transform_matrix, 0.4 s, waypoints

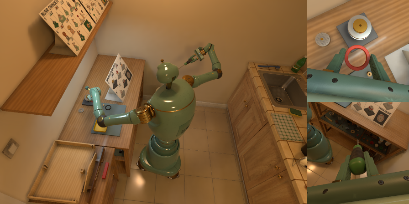R 282 -568 1109, 39 67 -64, 91 -21 35, 29. L 659 329 884, 49 -3 -87, -3 -100 1, 56. Camera -435 762 2195, 41 -49 -77, -70 -71 7
right matrix: -0.102 0.914 0.392 0.282 0.718 -0.205 0.665 -0.568 0.689 0.349 -0.635 1.109; gripper: 0.029
left matrix: 0.871 -0.035 0.491 0.659 -0.025 -0.999 -0.027 0.329 0.491 0.011 -0.871 0.884; gripper: 0.056

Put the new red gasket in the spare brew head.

right matrix: -0.103 0.914 0.392 0.282 0.716 -0.205 0.667 -0.568 0.690 0.350 -0.633 1.109; gripper: 0.000
left matrix: 0.862 0.113 0.495 0.744 0.098 -0.994 0.055 0.331 0.498 0.001 -0.867 0.887; gripper: 0.046
